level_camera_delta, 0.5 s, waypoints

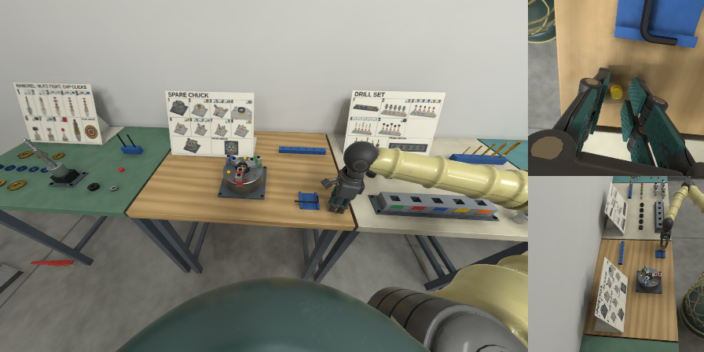R 271 540 387, 1 100 1, 23 -1 97, 25. Base. Head -15 45. Camera 1426, 0 71 71, 100 0 0

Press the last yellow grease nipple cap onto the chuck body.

R501505499500500500500 B500500500 E501500
